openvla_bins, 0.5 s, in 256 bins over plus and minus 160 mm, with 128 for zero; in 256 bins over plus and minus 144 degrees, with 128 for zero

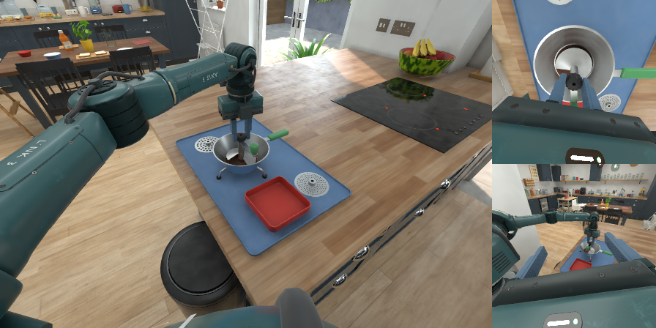R 298 -90 178, -86 -23 45, 46 -74 50, 110. L -15 -83 627, 0 75 66, 94 -22 26, 29. Base. Head 11 41. Camera 486, 0 -75 -66

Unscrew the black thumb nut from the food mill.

128 128 128 128 128 128 255 128 128 128 128 85 90 53 128 128 128 128 128
